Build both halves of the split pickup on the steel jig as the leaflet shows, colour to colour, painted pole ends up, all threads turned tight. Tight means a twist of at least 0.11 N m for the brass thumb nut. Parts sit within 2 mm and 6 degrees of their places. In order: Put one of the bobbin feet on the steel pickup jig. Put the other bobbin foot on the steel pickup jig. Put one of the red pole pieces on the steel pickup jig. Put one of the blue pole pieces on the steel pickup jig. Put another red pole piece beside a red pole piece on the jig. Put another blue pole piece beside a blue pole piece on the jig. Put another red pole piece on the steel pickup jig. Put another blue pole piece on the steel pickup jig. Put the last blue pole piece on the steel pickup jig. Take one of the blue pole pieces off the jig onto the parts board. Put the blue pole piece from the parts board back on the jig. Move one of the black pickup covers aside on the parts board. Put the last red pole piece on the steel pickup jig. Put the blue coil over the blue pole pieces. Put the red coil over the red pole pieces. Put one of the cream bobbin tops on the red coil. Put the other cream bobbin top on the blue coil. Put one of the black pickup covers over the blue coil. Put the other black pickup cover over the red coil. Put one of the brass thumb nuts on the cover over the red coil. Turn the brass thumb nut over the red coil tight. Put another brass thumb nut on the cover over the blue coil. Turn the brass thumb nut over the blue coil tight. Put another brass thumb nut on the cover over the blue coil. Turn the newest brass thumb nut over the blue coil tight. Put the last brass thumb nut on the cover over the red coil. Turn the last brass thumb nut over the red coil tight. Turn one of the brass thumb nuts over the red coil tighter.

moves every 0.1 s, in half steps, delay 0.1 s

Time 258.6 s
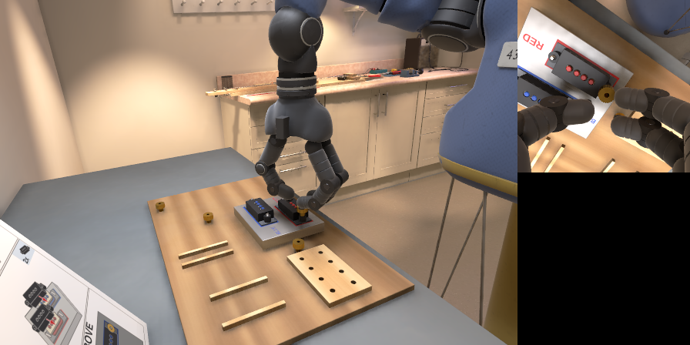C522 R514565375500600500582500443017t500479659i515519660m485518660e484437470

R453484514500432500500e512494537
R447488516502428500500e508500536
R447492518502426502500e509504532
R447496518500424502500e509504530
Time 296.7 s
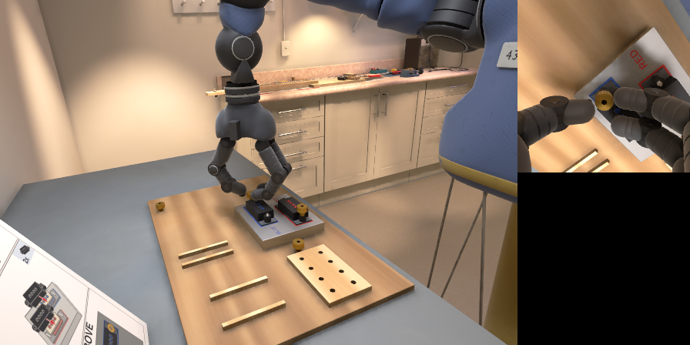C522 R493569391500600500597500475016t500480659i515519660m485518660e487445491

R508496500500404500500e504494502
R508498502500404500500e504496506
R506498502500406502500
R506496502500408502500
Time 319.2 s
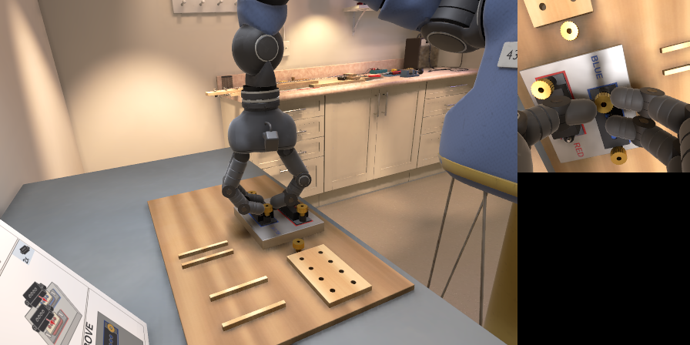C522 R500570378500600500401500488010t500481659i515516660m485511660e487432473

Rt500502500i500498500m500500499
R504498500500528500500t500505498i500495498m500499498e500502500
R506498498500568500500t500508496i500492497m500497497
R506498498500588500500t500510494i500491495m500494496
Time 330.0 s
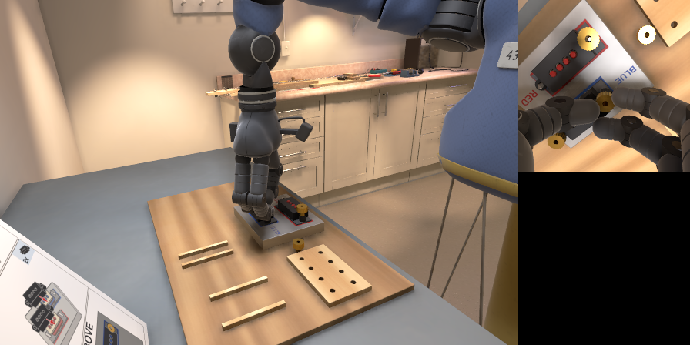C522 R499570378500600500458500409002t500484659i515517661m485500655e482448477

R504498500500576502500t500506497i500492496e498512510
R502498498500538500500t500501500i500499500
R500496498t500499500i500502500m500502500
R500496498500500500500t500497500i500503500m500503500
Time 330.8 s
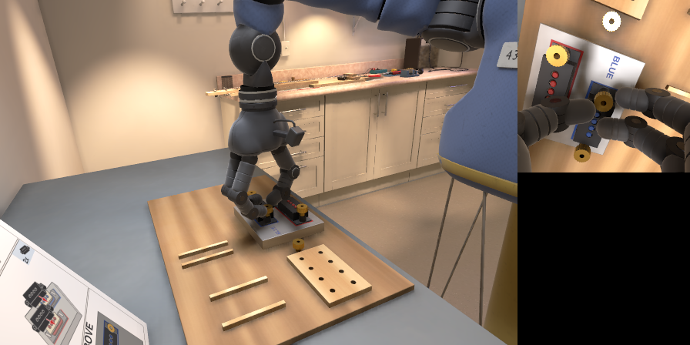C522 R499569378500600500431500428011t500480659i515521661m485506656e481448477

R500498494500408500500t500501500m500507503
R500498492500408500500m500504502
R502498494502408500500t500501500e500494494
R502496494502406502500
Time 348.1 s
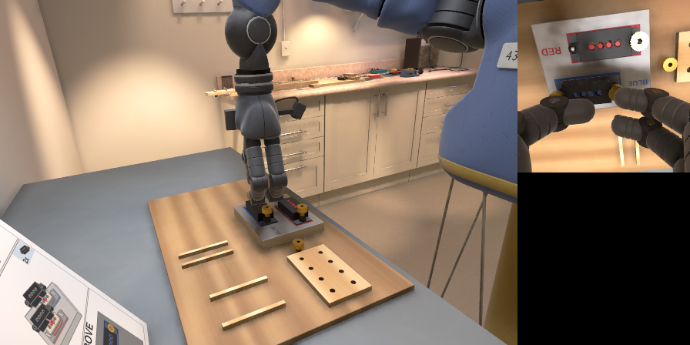C522 R498563380499600500530500405017t500480659i515519660m485519660e485443481

R487494529502426500500
R489498530502428500500
R491502526502436500500e511500531
R493504522502446500500
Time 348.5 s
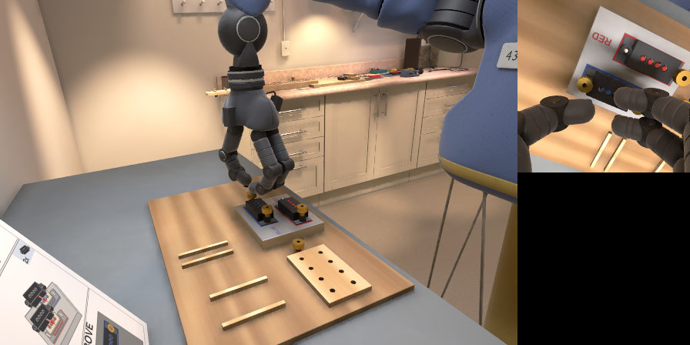C522 R494563387500600500576500435017t500480659i515519660m485519660e487443489

R495504514500458502500
R496506510500470502500
R498508506500484500500
R502508500
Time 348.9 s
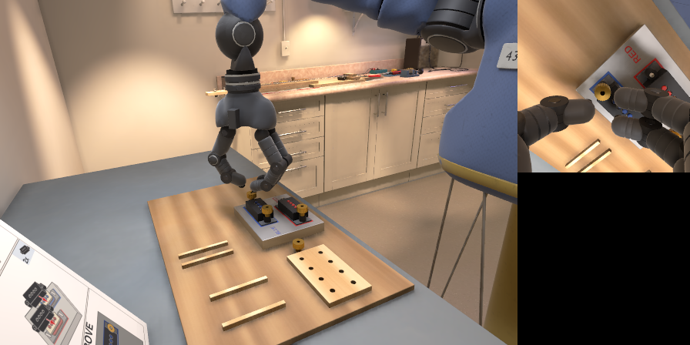C522 R493564391499600500593501464016t500480659i515519660m485519660e489443493

hold
hold
R502498500
R502498500
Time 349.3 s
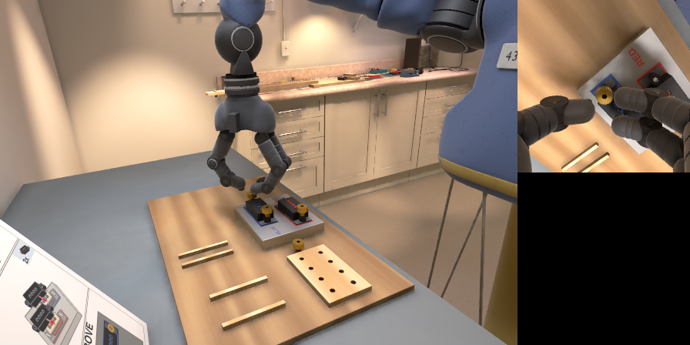C522 R493566391500600500594500466016t500480659i515519660m485519660e488444493

hold
R504502498
R504508498
R504512498
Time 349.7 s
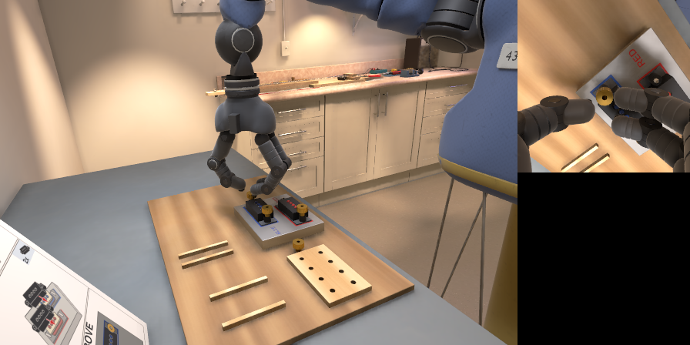C522 R493567391500600500594500466016t500480659i515519660m485519660e488445493

R502512500
R502510500
R502504498
R502500498
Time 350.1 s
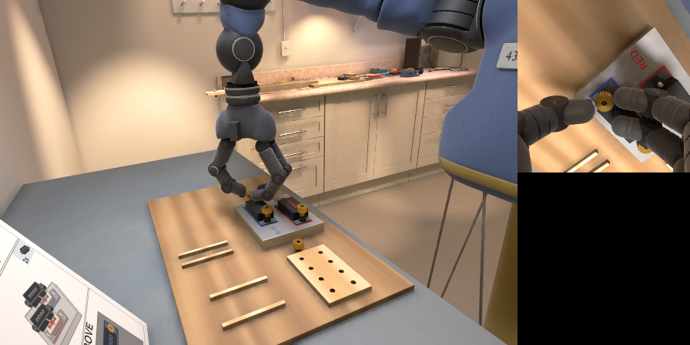C522 R493570391500600500594500466016t500480659i515519660m485519660e487447492

Rt500502500i500497500m500498500
Rt500505500i500495500m500495500
Ri500495500
Rt500501499i500498499m500495500
Rt500499499i500500499m500495500
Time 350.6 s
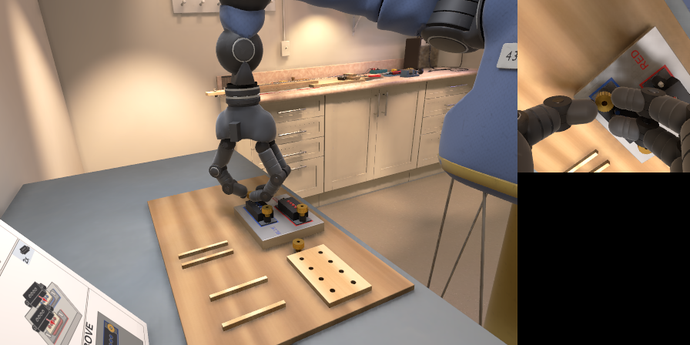C522 R493570391500600500594500466010t500483659i515516661m485515660e487447492

Rm500495500
Rt500499500m500495500
Rt500501499i500498499m500500499
Rt500507496i500494497m500497497
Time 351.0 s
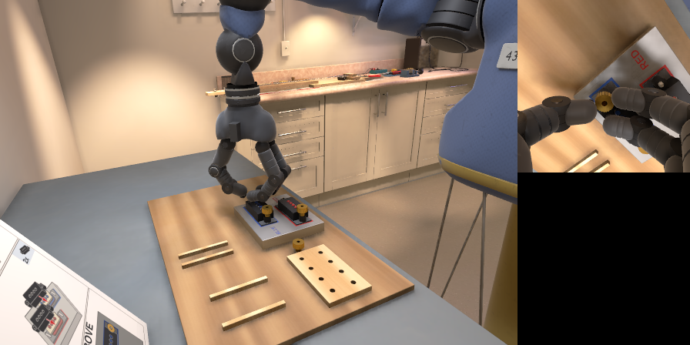C522 R493570391500600500594500466009t500482659i515517660m485509660e487447492

Rt500512494i500490495m500493495
Rt500513493i500488494m500491495
hold
Rt500514493i500485493m500496499
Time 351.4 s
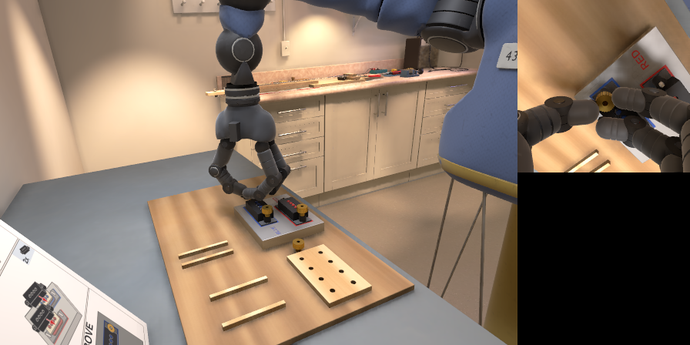C522 R492570391500600500594500466003t500484658i515517661m485502655e487447492

hold
Rt500514492i500484492m500498500
hold
R504500498500512500500
R504500498500526500500e500500500
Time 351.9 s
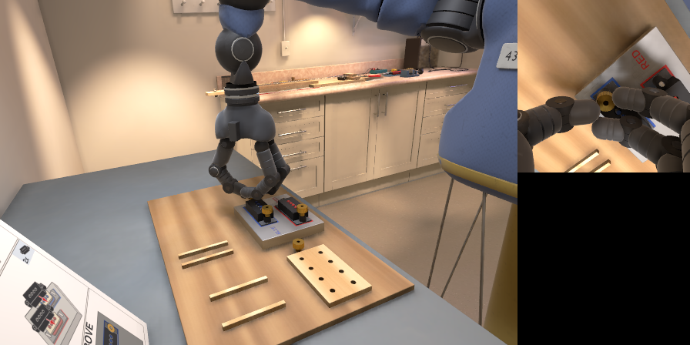C522 R492570391500600500594500465001t500485659i515517661m485500655e487447492

R504500498500522502500
hold
hold
R502498498500500500500
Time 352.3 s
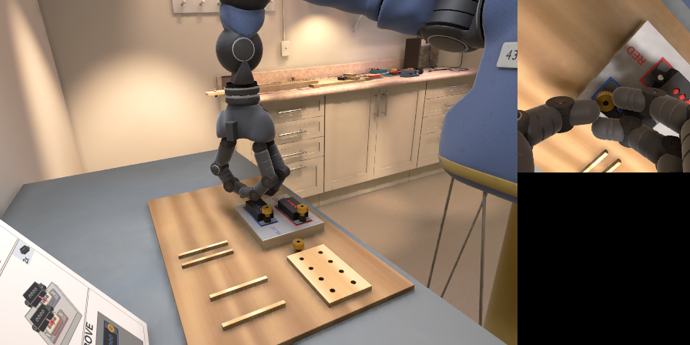C522 R492570391499600500589501454001t500485659i515517661m485499655e487446492

hold
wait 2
R502498498500500500500
hold
hold
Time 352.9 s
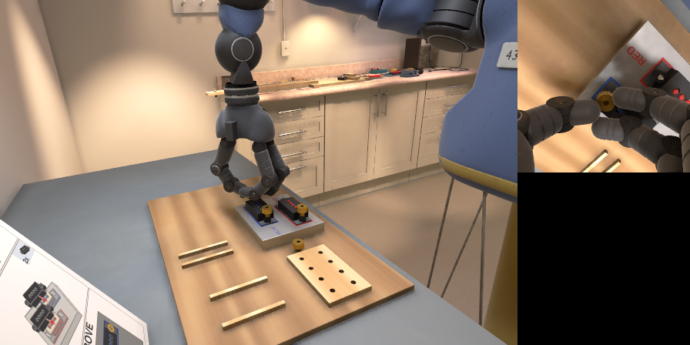C522 R492569391500600500589500455001t500485659i515518661m485500655e487446492

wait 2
Rt500507496i500490496
Rt500501500i500499500m500499500
Rt500499500i500501500m500501500
Rt500497500i500503500m500503500
Rt500496500i500505500m500505500
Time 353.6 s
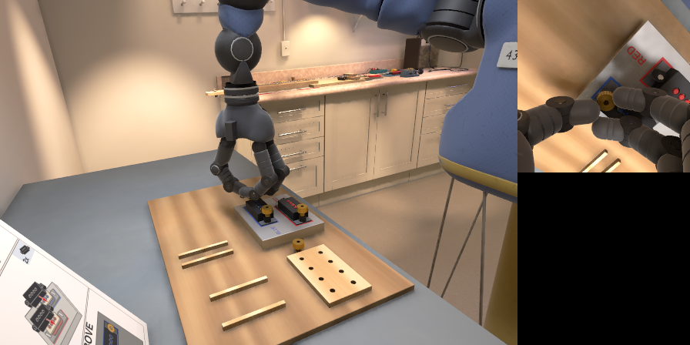C522 R492569391500600500589500454002t500484659i515518661m485500655e487446492

Rt500494500i500507500m500511502
Rt500497500i500503499m500514504
Ri500498499m500513504
Ri500496499
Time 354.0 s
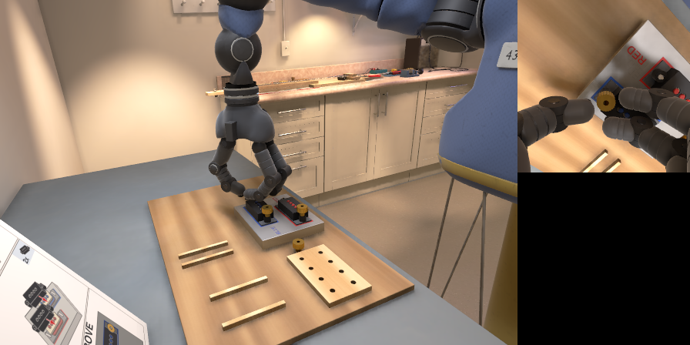C522 R492570391500600500589500454016t500479659i515523661m485512657e487446492

Rm500505502
R504496500
R504492498i500499500
R504488498
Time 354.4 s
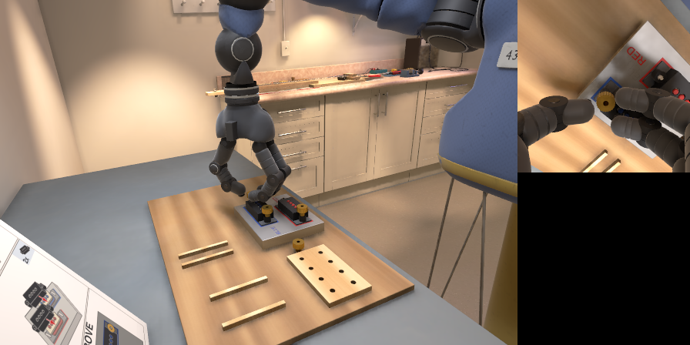C522 R492569391500600500589500454017t500479659i515520660m485518660e487446492

R504482498
R508476492500496500500t500501500i500499500
R515472479502484500500
R528474459502466500500
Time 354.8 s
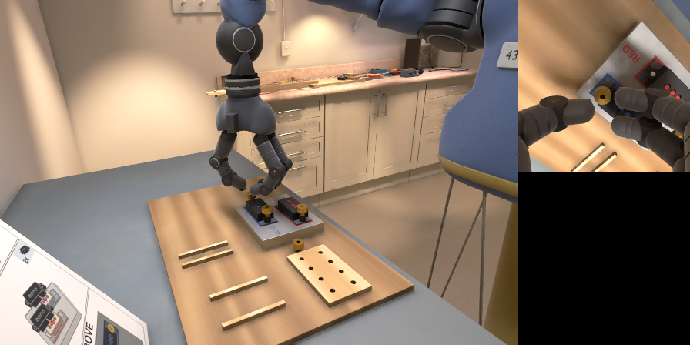C522 R493565390500600500590500457017t500480659i515519660m485519660e488444492

R543482436500446500500e487476435
R556492420500430500500e484474413
R562504411502420500500
R560518413500422500500
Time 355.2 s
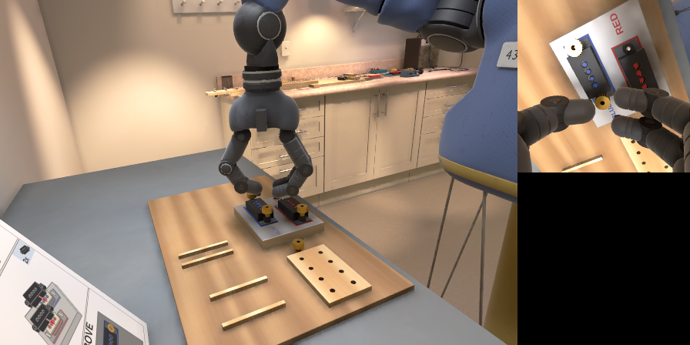C522 R503563376499600500600501500016t500480659i515519660m485519660e485438477

R553530424500432500500
R540538446500450500500e481518427
R523538467498472498500e488520457
R511530486498488500500e489524485
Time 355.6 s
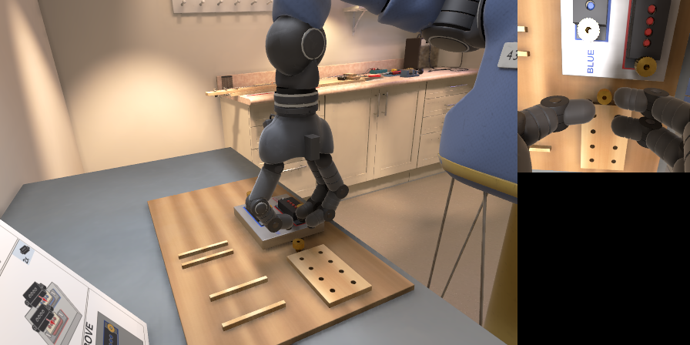C522 R513570361499600501589500545016t500480659i515519660m485519660e481439454

R504518496498496500500e492522500
R502508498
hold
R502498498
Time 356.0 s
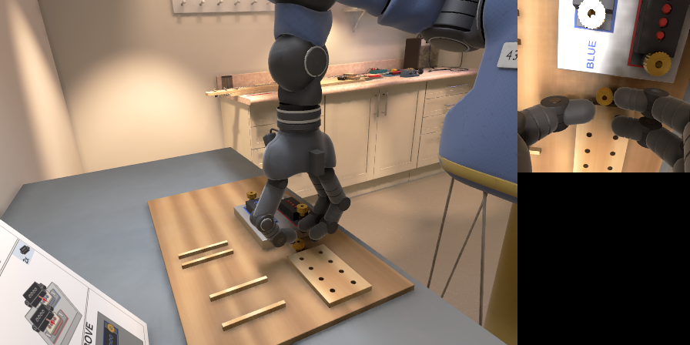C522 R513574360500600500588500548016t500480659i515519660m485519660e479442451

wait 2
R504500500
R504504498
R504508496
R504508498
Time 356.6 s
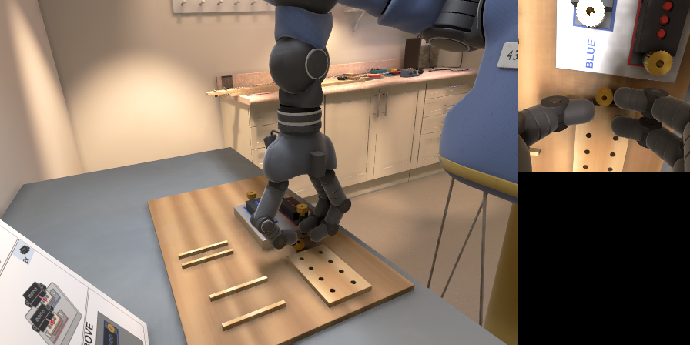C522 R513575360500600500588500548016t500480659i515519660m485519660e479443451

R502508500
R502510500
R502508498
R502504498
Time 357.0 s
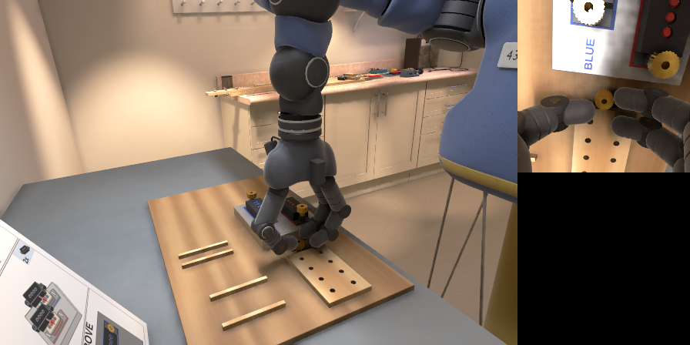C522 R514578360500600500588500548016t500480659i515519660m485519660e478444450

hold
hold
Rt500504500i500495500m500496500
Rt500505500m500495500
Ri500495500m500495500
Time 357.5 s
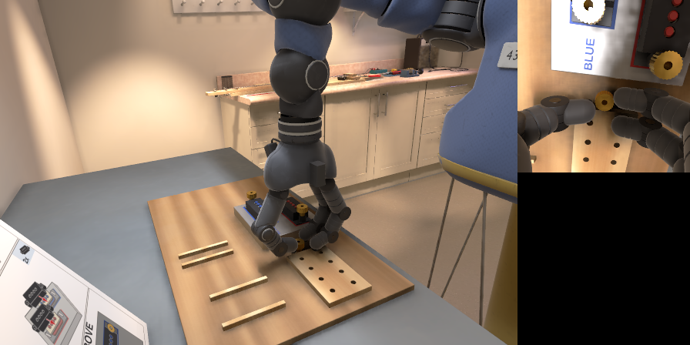C522 R514578360500600500588500548014t500481659i515518660m485518660e478445450

Rt500499499i500500499m500495500
Rt500498499m500495500
Rm500495500
Rm500495500
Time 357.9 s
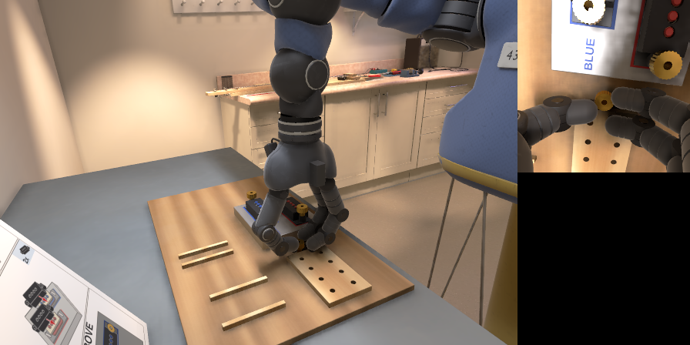C522 R513578360500600500588500548010t500482659i515516660m485512660e478445450

Rt500502499i500498499m500500499
Rt500505499i500496499m500499499
Rt500506498i500495498m500499498
hold
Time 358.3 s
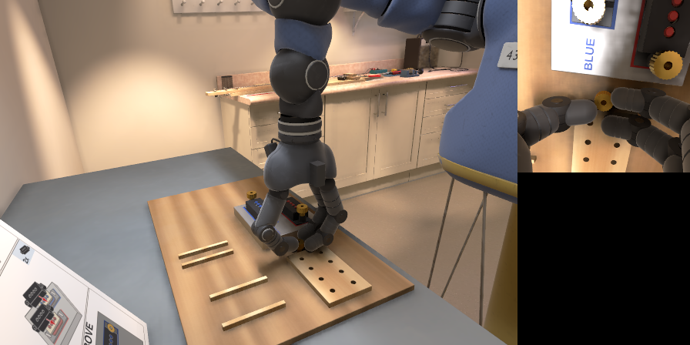C522 R513578360500600500588500548007t500483658i515516660m485509659e478445450

Ri500494497m500498499
hold
hold
R504492500
R504484500
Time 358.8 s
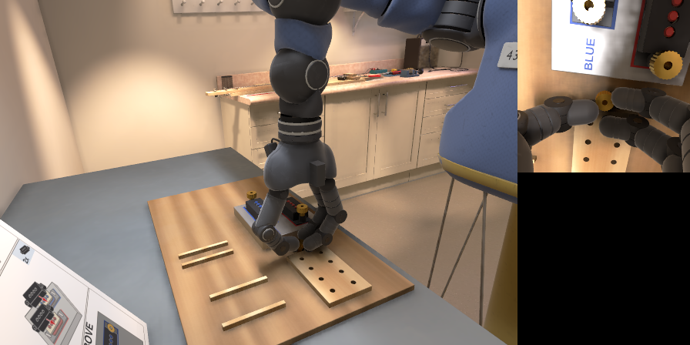C522 R514578360500600500588500548005t500483658i515516660m485506658e478445450

R502468500500494500500
R502454504500484500500
R501446514500466500500e519462533
R501444522502446500500e520456543
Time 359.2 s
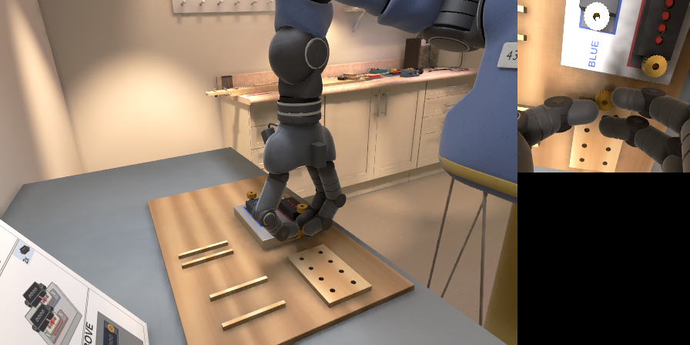C522 R513569362499600500581501559005t500483658i515516660m485506658e481438455

R499450530502430500500e520466545
R497462532502422500500e518476549
R497472532502420500500e514486547
R498478534502420500500e514488547
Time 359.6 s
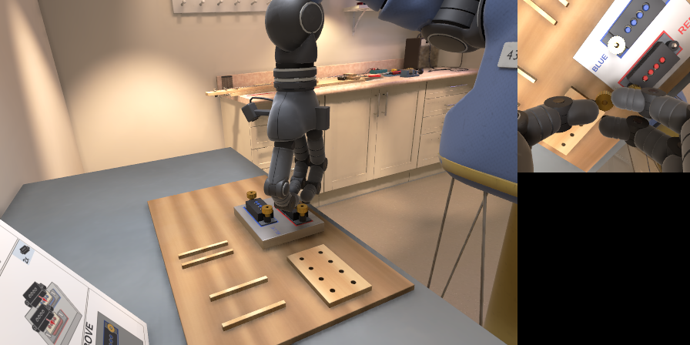C522 R512561368499600500543501590005t500483658i515516660m485506658e485432462

R498482534502420500500e514488545
R496484534502420500500e512494545
R499488532502420500500e510498544
R498494534502420500500e510500542
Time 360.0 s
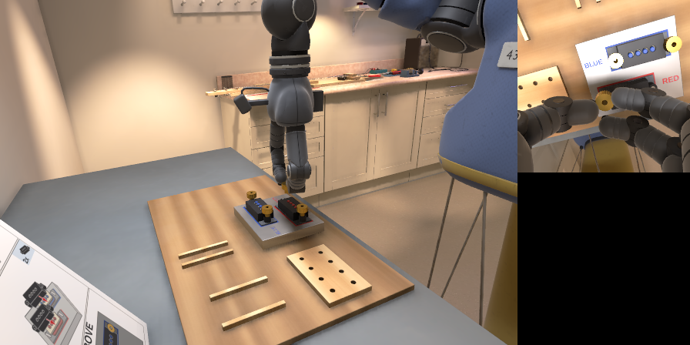C522 R511558376499600500483500598005t500483658i515516660m485506658e488430471

R496496534502420500500e510502542
R497496532502420500500e510506542
R499502532502420500500e508508540
R498506534502420500500e508510542
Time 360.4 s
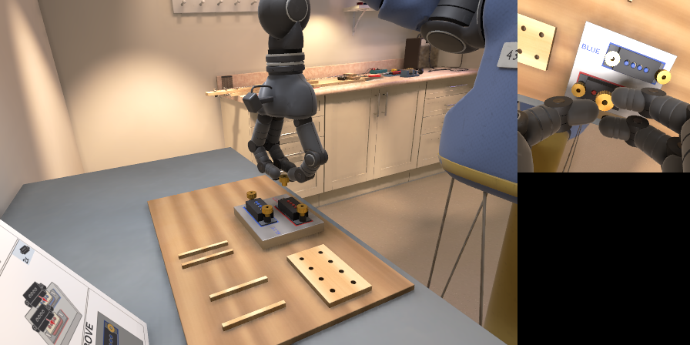C522 R510558383499600500429500570005t500483658i515516660m485506658e490429480

R496508534502422500500e506514540
R497512532502424500500e504518538
R499518526502434500500e501518532
R499522522502446500500e497522524
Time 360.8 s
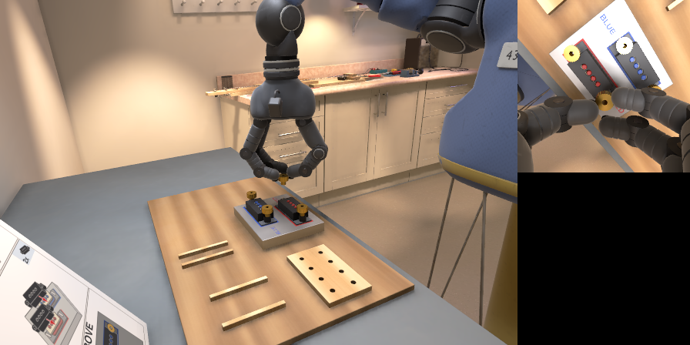C522 R509560391500600500402500519005t500483658i515516660m485506658e492432487

R499526516502460500500e493524518
R502528508500476500500e494522510
R502520504500490500500
R502508500500496502500
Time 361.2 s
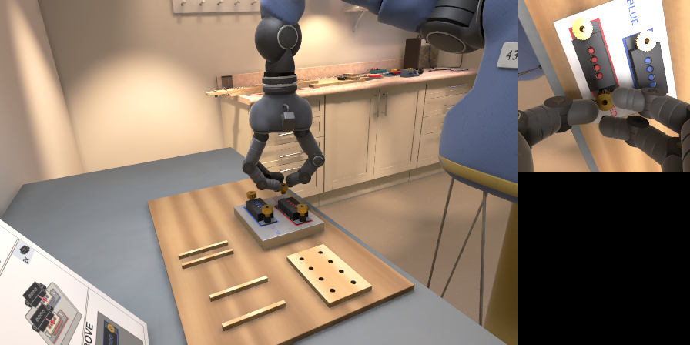C522 R509567394500600500400500493005t500483658i515516660m485506658e491436490

R502502498
hold
hold
R502498498500488500500
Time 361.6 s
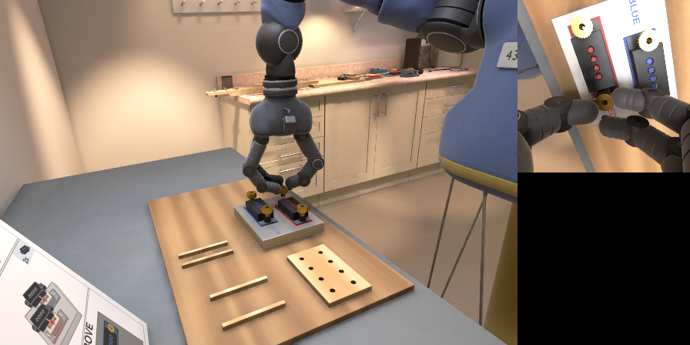C522 R509568394499600500400499492005t500483658i515516660m485506658e490436490

R502500498500478500500
R502502498500484500500
hold
R502500498
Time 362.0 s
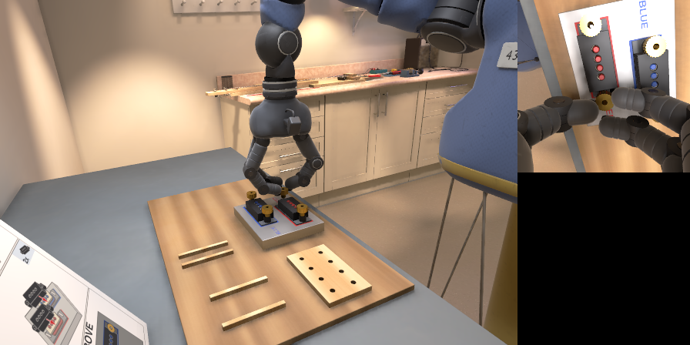C522 R508568394499600500402499481005t500484658i515516660m485506658e490437490

hold
Ri500493496
hold
hold
R506498498500538500500
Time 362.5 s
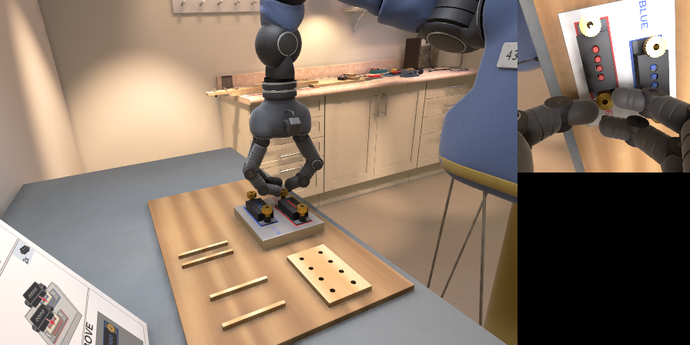C522 R508568394499600500402499481005t500484658i515517661m485506658e490437490

R508500498500576500500e498506504
R508500498500590500500e500504502
R508500496500592500500e498506502
R506498496500592500500e498508504
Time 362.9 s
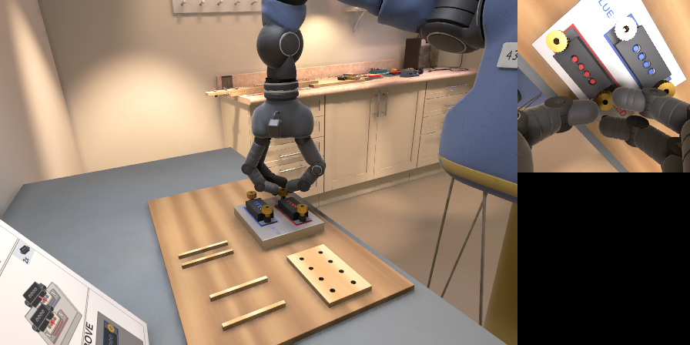C522 R509569394500600500406500535005t500484658i515517660m485506658e490437489

R506500494500592502500
R504500494500590502500e496506502
R504498494498590500500
R502498494498590500500e500508502
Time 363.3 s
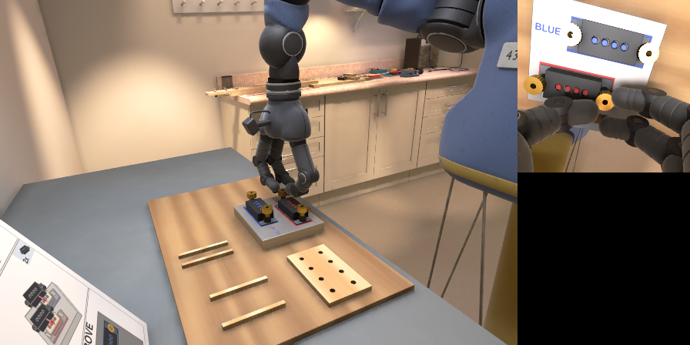C522 R510569393500600500451500587005t500484658i515517660m485506658e489438488

R502498494500590500500
R500498494500592500500e498504498
R500498494500594502500
R498498494500596502500e498506502
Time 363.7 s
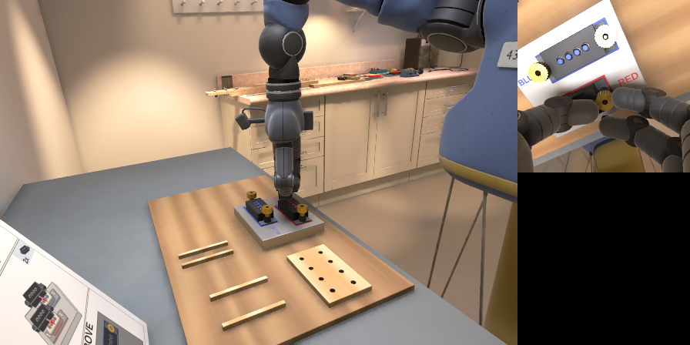C522 R510569391500600500519500598005t500484658i515517660m485506658e488438487

R498498496498594500500
R496498496498594500500e500508506
R496498498500594500500
R496498498500594500500e500506504
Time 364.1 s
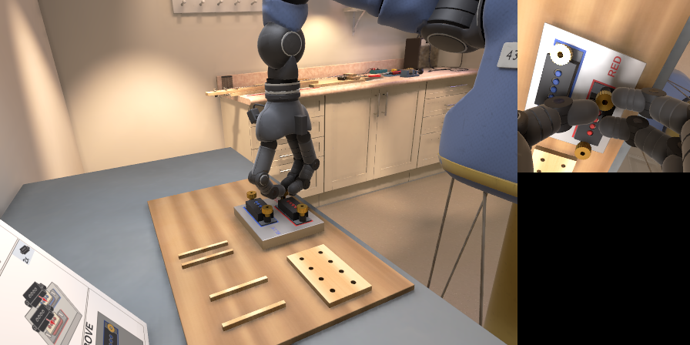C522 R509569390500600500579501561005t500484658i515517660m485506658e488439487

R496498500500596500500
R496498500500596500500e500510508
R496498502500594500500
R498498502500594502500e497510512
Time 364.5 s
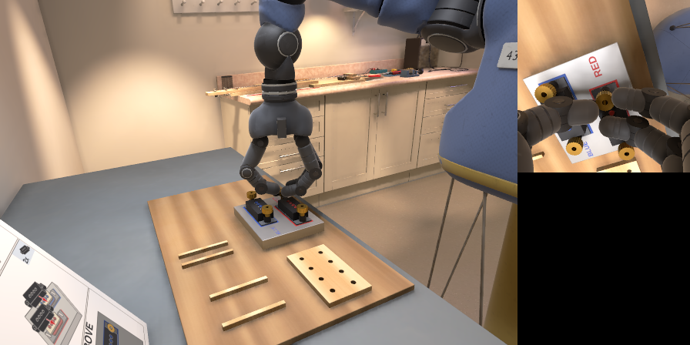C522 R508569390500600500600500492005t500484658i515517660m485506658e488440487

R498498504500594502500e499506512
R498498504498594500500
R500498504498594500500e503508516
R500498506500594500500
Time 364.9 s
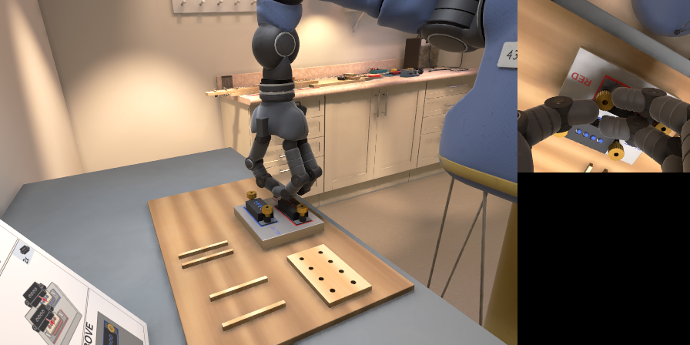C522 R507569391500600500569500428005t500484658i515517660m485506658e488442488

R502498506500596500500e501508512
R504498506500594500500
R504498506500594500500e501508512
R504498504500596500500
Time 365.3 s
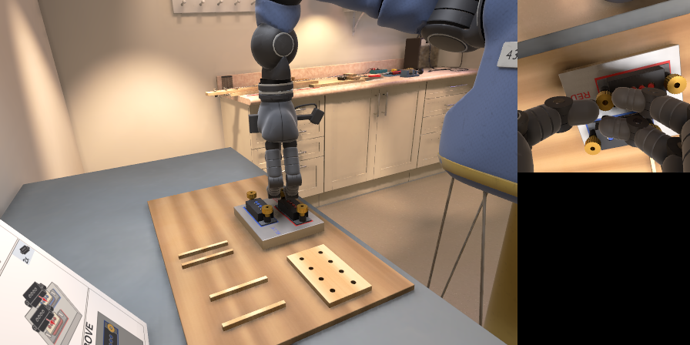C522 R507569392500600500503500400005t500484658i515517660m485506658e488442490

R506498504500594502500e501508512
R506498504498592502500
R508498502498592500500e501510512
R506498502500576500500t500502500i500495498e500504508
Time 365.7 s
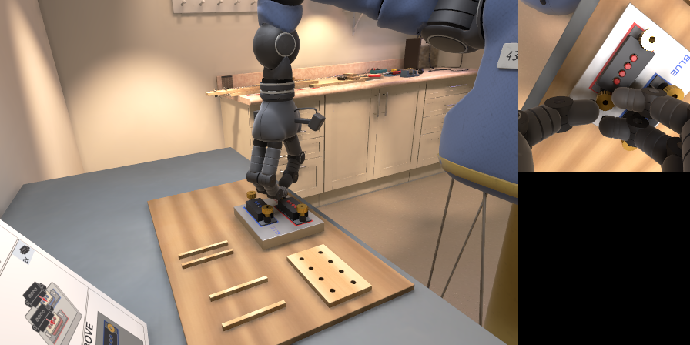C522 R507569393499600500430499429005t500484658i515517660m485506658e488444491

R504496500500540500500t500501500i500499500
Rt500499500i500501500m500501500
Rt500497500i500503500m500503500
R502496498500484500500t500495500i500504500m500505500
